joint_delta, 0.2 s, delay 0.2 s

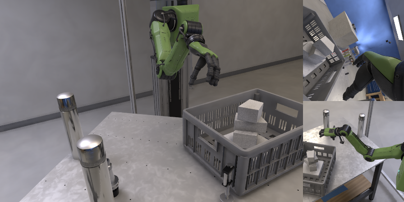R joints 44 17 96 -85 -19, 674 -332 291, 26 -45 -85, 96 11 24, 91, tips 15 -6 125, 21 100 125, 4 99 125, -13 100 122. Torso joints 658. Camera 1217 -765 529, -84 37 -40, 43 90 -7

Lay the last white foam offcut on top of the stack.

done
